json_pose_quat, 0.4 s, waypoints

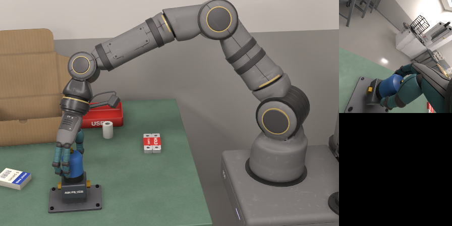R 546 40 99, 0 -1 -100, 47 88 -1, 53, tips 14 6 105, 21 72 106, 5 71 105. Base. Camera 461 1104 808, -11 -87 -48, -99 12 1
{"arm": {"position": [0.546, 0.040, 0.099], "rotation": [0.001, -0.243, -0.970, 0.005], "gripper": 0.053, "thumb": [0.014, 0.006, 0.105], "index": [0.021, 0.072, 0.106], "middle": [0.005, 0.071, 0.105]}, "base": [0.000, 0.000, 0.000]}

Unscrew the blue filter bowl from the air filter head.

{"arm": {"position": [0.545, 0.038, 0.096], "rotation": [0.001, -0.646, -0.763, 0.005], "gripper": 0.051, "thumb": [0.013, 0.008, 0.105]}}
